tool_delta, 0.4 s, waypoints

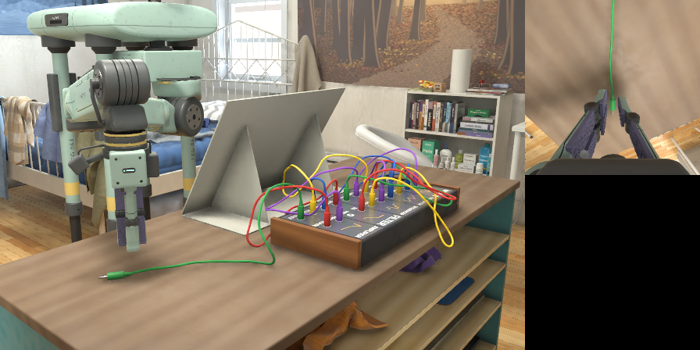R -211 299 785, 0 100 1, 30 1 -96, 18. Base. Camera 368, 0 24 97, 100 0 0

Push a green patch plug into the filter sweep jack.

R483500547499500499500 B500500500
